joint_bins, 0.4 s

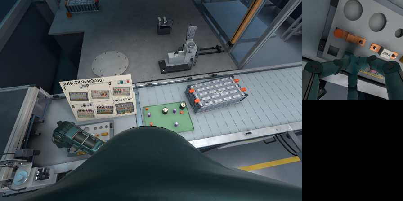R joints -60 17 86 19 -69 150, 281 414 93, 0 -1 -100, -3 -100 1, 22, tips 0 -17 151, 18 10 152, -18 10 152. Torso joints 827. Base. Camera 96 -4 855, 50 -4 -87, -8 -100 0

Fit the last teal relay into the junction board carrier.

116 148 84 136 148 110 12 128 128 128 128 128 128 128 128 129 128 128 128 128
